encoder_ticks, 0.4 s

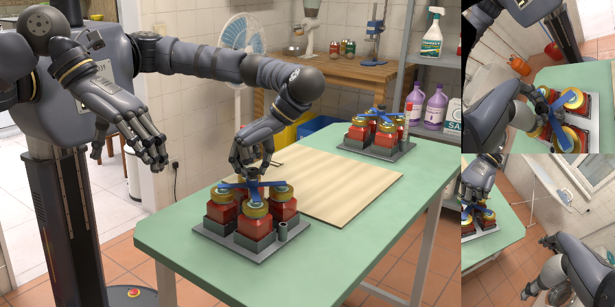R joints 77 59 -48 120 -103 91 -145, 489 -225 287, 1 0 -100, 94 34 1, 96, tips 15 -12 123, 21 106 124, 4 106 125, -13 107 122, -28 104 102. L joints 83 21 -76 65 117 -103 -96, 529 81 156, 0 -1 -100, 82 57 -1, 23, tips 17 -28 125, 24 -66 126, 7 -65 125, -10 -43 56, -22 -41 51. Torso joints 690. Base. Camera 990 -635 557, -54 74 -39, 81 58 -1
2929,2717,1502,3415,872,3079,401,96,15,-12,123,21,106,124,4,106,125,-13,107,122,-28,104,102,2991,2285,1178,2784,3378,877,956,23,17,-28,125,24,-66,126,7,-65,125,-10,-43,56,-22,-41,51,690,0,0,2048

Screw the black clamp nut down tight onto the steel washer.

2929,2717,1502,3415,872,3079,401,96,15,-12,123,21,106,124,4,106,125,-13,107,122,-28,104,102,2998,2248,1171,2742,3361,813,866,32,17,-22,125,24,-72,126,7,-71,126,-10,-43,56,-21,-41,51,690,0,0,2048
